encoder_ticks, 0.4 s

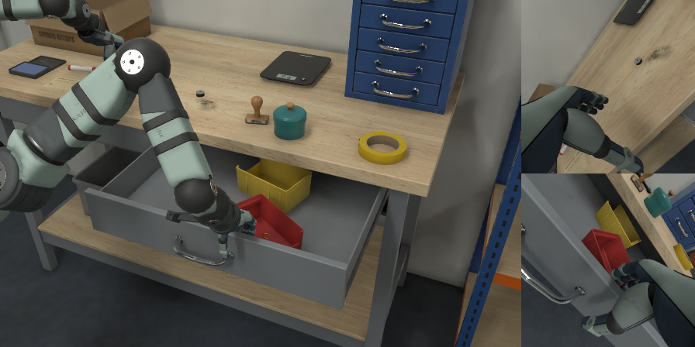R joints 139 31 -76 119 -67 1 -59, 298 -509 102, 0 0 -100, 100 0 0, 58, tips 13 6 105, 17 77 105, 3 77 106, -11 77 102. L joints 136 -10 57 66 61 -22 -11, 580 -48 299, 0 0 -100, -100 0 0, 81, tips 13 10 103, 18 -89 104, 3 -89 105, -11 -90 102. Torso joints 644. Camera -420 -903 852, 74 34 -57, 41 -91 -1
3633,2406,1183,3403,1285,2057,1372,58,13,6,105,17,77,105,3,77,106,-11,77,102,3595,1937,2695,2799,2741,1802,1919,81,13,10,103,18,-89,104,3,-89,105,-11,-90,102,644

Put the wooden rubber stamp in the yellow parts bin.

3705,2453,1085,3452,1275,2006,1259,50,13,7,105,17,69,105,3,69,105,-10,69,102,3595,1938,2693,2796,2741,1800,1917,81,13,10,103,18,-89,104,3,-89,105,-11,-90,102,643
